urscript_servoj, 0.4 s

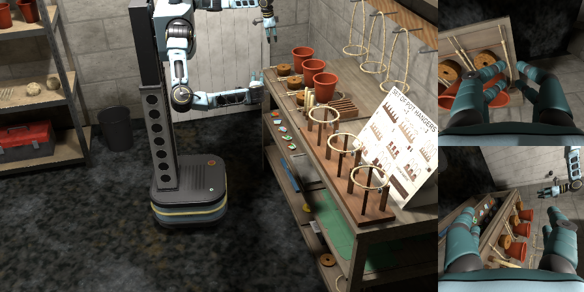R joints -7 52 -1 103 118 -78 -74, 390 -216 926, 4 92 -39, 20 37 91, 112, tips 19 -66 131, 19 66 131, -19 66 131, -19 -66 131. L joints 50 56 -48 96 64 -93 -62, 522 326 926, 15 2 -99, 2 100 3, 14, tips 18 15 131, 19 -15 131, -19 -15 131, -19 15 131. Torso joints 711. Base. Camera 273 -2027 1931, -3 81 -59, 100 -1 -7
servoj([-0.1251, 0.9139, -0.0170, 1.7918, 2.0665, -1.3621, -1.2976]) # right
rq_move(0) # right
set_thumb([0.019, -0.066, 0.131]) # right
set_index([0.019, 0.066, 0.131]) # right
set_middle([-0.019, 0.066, 0.131]) # right
set_ring([-0.019, -0.066, 0.131]) # right
servoj([0.8800, 0.9747, -0.8352, 1.6742, 1.1210, -1.6157, -1.0737]) # left
rq_move(224) # left
set_thumb([0.018, 0.015, 0.131]) # left
set_index([0.019, -0.015, 0.131]) # left
set_middle([-0.019, -0.015, 0.131]) # left
set_ring([-0.019, 0.015, 0.131]) # left
set_torso([0.711])
set_base([0.000, 0.000, 0.0000])

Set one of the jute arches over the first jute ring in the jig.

servoj([0.8767, 0.8806, -0.8028, 1.4223, 1.2550, -1.6537, -1.0457]) # left
set_thumb([0.018, 0.015, 0.132]) # left
